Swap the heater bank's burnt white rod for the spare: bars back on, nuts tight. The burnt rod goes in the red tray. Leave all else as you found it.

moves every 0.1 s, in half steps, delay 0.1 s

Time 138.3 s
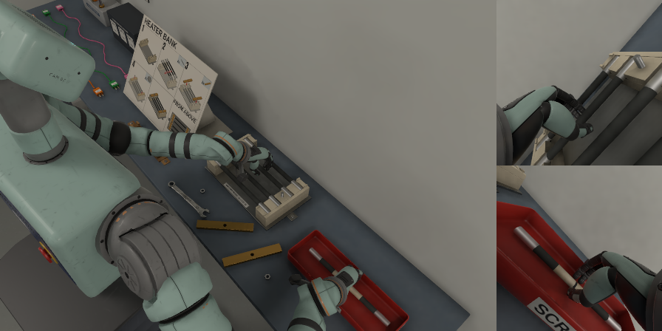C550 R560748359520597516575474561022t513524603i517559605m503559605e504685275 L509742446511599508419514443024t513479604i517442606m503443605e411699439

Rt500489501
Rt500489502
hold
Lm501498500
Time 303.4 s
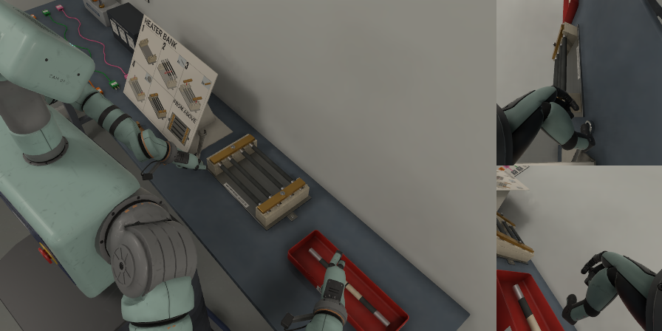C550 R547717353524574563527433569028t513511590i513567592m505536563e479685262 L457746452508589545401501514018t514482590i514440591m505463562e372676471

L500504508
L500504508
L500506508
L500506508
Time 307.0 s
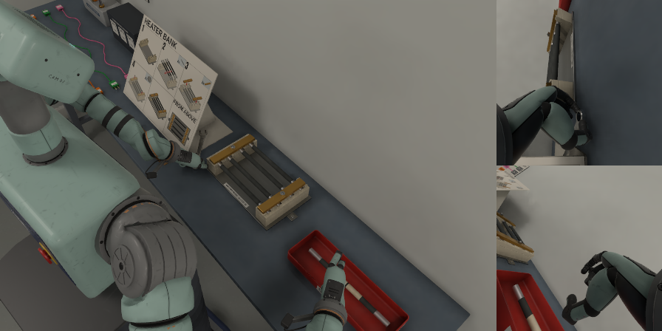C550 R547717353524574563527433569028t513511590i513567592m505536563e479685262 L458753458508589545401501514007t514475590i515448591m505463557e373677470

L499500499
L499494493m500500498
L498492483
L498490474t501494497i501506497m500500498
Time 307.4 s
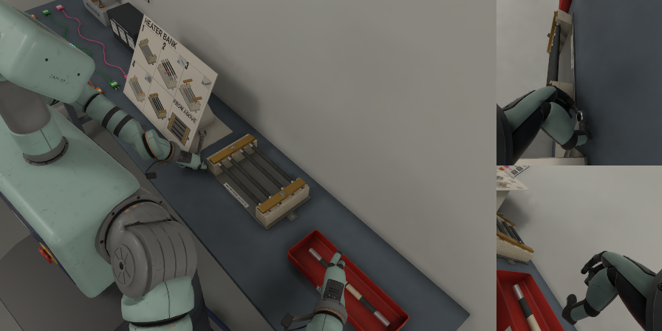C550 R547717353524574563527433569028t513511590i513567592m505536563e479685262 L457753457508589545401501514007t514475590i515448591m505463554e373678470

L497492465499500499500t501497499i501503499m500499498
L495494456497500500500m500499499e505514493
L495496450e507516490
L496498449497500500500
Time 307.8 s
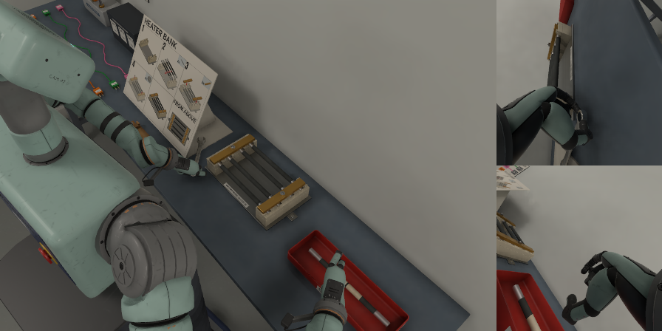C550 R547717353524574563527433569028t513511590i513567592m505536563e479685262 L457752447508590544401501514008t515475590i515448592m505462553e373681468

L495498447
L494498449497500500500
L495496450497500500500
L494498449497500500500
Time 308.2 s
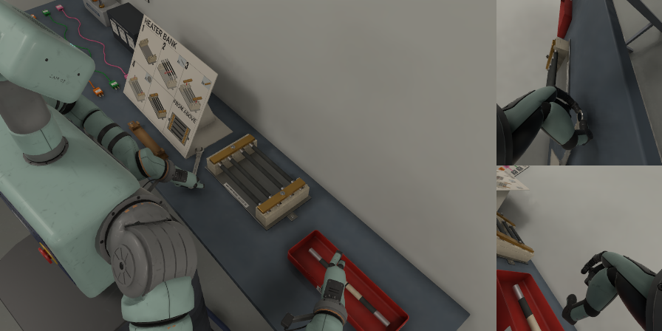C550 R547717353524574563527433569028t513511590i513567592m505536563e479685262 L456752436508591542401502514008t515475590i515448592m505462553e374687463

L495498450497500500500
L496498457e509520483
L496498469499500501500e509514489
L498498483
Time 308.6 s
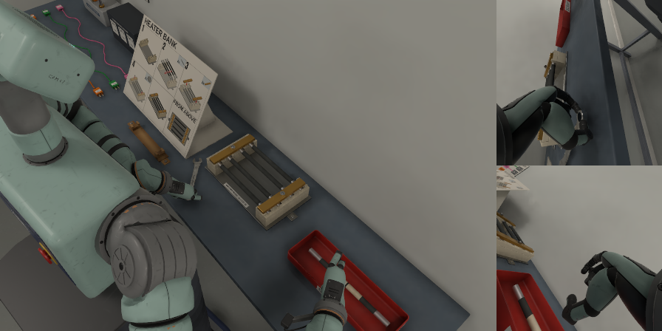C550 R547717353524574563527433569028t513511590i513567592m505536563e479685262 L455752427508591541401502514008t515475590i515448592m505462553e375691460

hold
hold
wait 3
Lt500496498i500504498
Lt500495498i500505498
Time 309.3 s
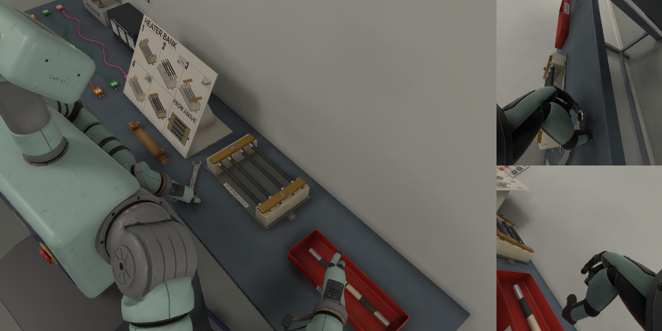C550 R547717353524574563527433569028t513511590i513567592m505536563e479685262 L455752426507591540401502514008t515475590i515448592m505462553e375692459

hold
hold
L499500501t500497499i500503499
L499502501t501500500i500501500
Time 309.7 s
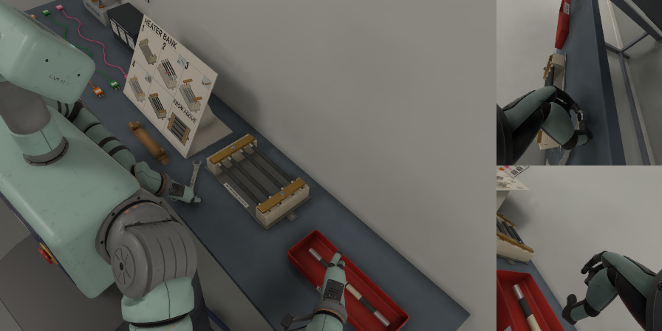C550 R547717353524574563527433569028t513511590i513567592m505536563e479685262 L455752426507591540401502514008t515475590i515448592m505462553e375692459

L499502501497500500500t500501500i500499500
L500500500496498498500t500502500i500498500
L500498500493496498500t500503500i500497500
L499498499490494498500t500503500i500497500
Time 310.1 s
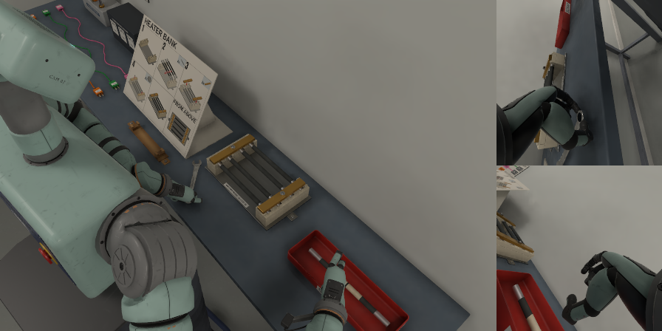C550 R547717353524574563527433569028t513511590i513567592m505536563e479685262 L455753426507592538401502513010t515477591i515446592m505462553e375692459

L499496499482494498500t499506500i499493499m500501503
L499496501473496500500t499504500m500500505
L500498503467498503500m500500505
L500500503465498503500m500500505
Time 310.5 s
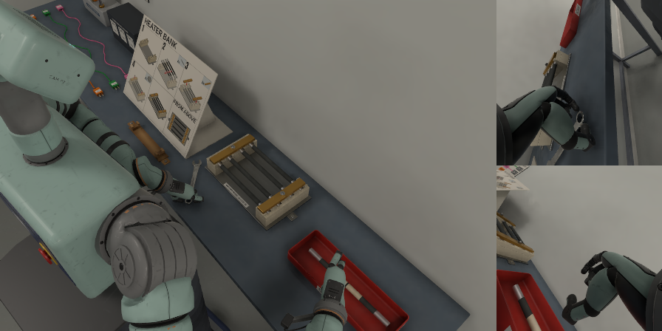C550 R547717353524574563527433569028t513511590i513567592m505536563e479685262 L455753425506598520400504508019t514482591i514440591m505463557e373689462

L500500503467500503500m500500504
L500500503472500502500m500501504
L499502501484500501500
L499504501494500500500
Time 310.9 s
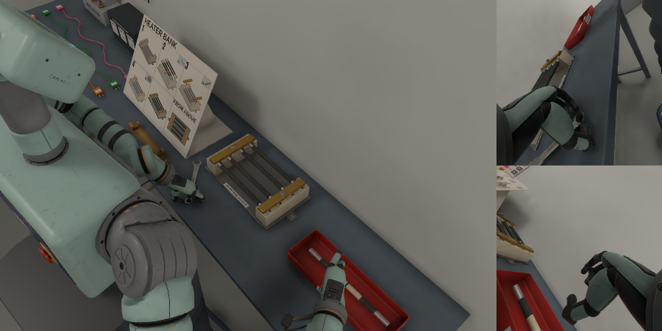C550 R547717353524574563527433569028t513511590i513567592m505536563e479685262 L455753425504600501400504507018t514482590i514439591m505463562e373685466

hold
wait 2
Lt500498501i500502501
Lt501495501i501504501
Li501505500
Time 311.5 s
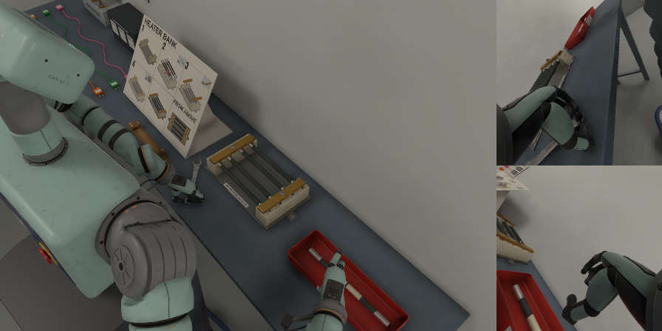C550 R547717353524574563527433569028t513511590i513567592m505536563e479685262 L455754424504600499400504507016t514481590i514440592m505464562e373684466

Li501505500
Li500505500
Li500505500
Lt500498500i500505500
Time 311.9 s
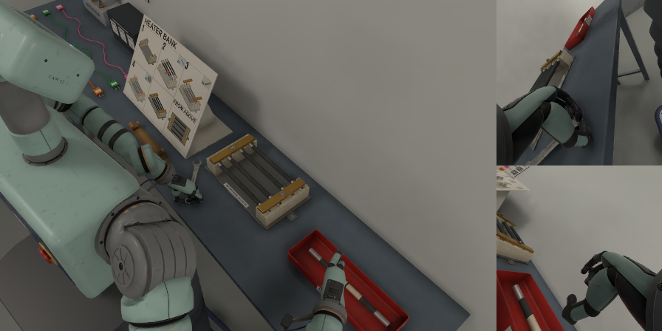C550 R547717353524574563527433569028t513511590i513567592m505536563e479685262 L455754425504600499400504507010t514477590i515446592m505464562e373684466

Lt501497500i501505500
Lt500500501i500501500
Lt500498499i500503498m500500499
Lt500494498i501506497m500500497
Lt501492497i502508496
Lm500500497
Lt501491497i502510496m500500497
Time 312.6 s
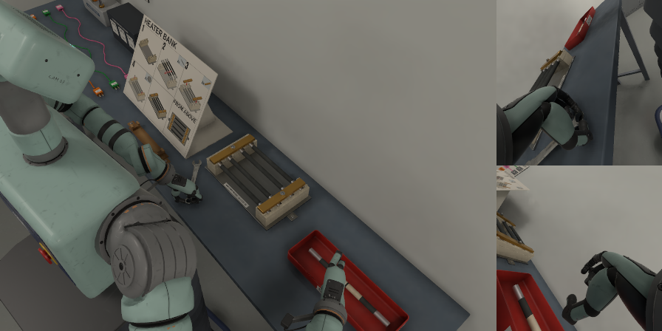C550 R547717353524574563527433569028t513511590i513567592m505536563e479685262 L455754425504600499400504507007t515476590i515449591m505464560e373684466

hold
Lm500500497
hold
L499498499
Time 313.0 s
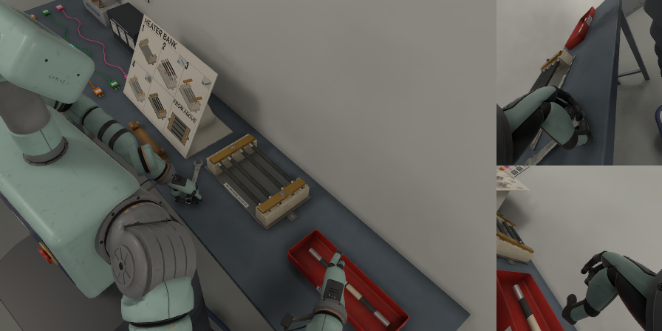C550 R547717353524574563527433569028t513511590i513567592m505536563e479685262 L455754425504600499400505507007t515476590i516449592m505463556e373684466

L499478501i501510495m500500498
L498452504e505472520
L500430508
L501420516t501491496m500499499
